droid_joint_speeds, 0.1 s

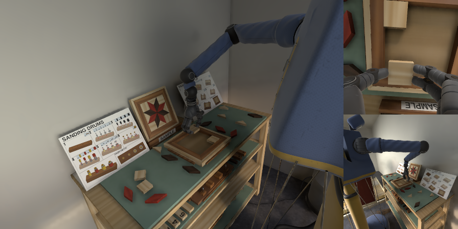R joints 86 45 -114 112 -67 -12 80, 641 -248 72, -1 -1 -100, 24 97 -1, 53, tips 0 -39 166, 15 37 164, -15 37 165. Torso joints 891. Camera 132 752 773, 49 -74 -46, -86 -51 -10

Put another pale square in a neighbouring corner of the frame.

[-0.05, -0.04, 0.00, -0.05, 0.03, -0.03, -0.01, 0.75, 0.000, 0.000, 0.000, 0.000, 0.000, 0.000, 0.000, 0.000, 0.000, 0.000]
